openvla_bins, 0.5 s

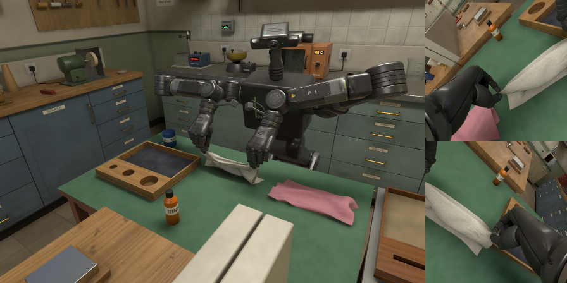R -30 32 1016, 5 89 46, -49 42 -76, 0, tips 15 38 123, 17 53 124, 6 45 62, -10 43 56, -22 42 51. L 145 81 903, 6 89 45, 65 -38 66, 0, tips 15 -37 124, 17 -52 123, 7 -45 62, -11 -43 56, -22 -42 51. Base. Camera 556, -5 -89 -45

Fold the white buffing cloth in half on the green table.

108 174 117 128 128 128 0 128 128 128 128 128 128 128 128 128 128 128 128 128 128 128 108 174 117 128 128 128 0 128 128 128 128 128 128 128 128 128 128 128 128 128 128 128 128 128 128
